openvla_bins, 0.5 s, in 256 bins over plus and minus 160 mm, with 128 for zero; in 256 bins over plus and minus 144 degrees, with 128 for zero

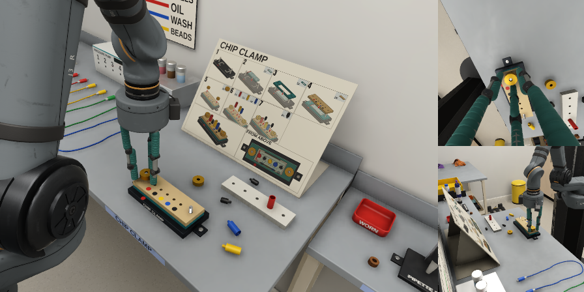R -166 61 671, -10 82 57, 26 -53 81, 37. Base. Camera 502, 10 -81 -57

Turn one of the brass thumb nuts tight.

128 128 128 134 81 95 74 128 128 128
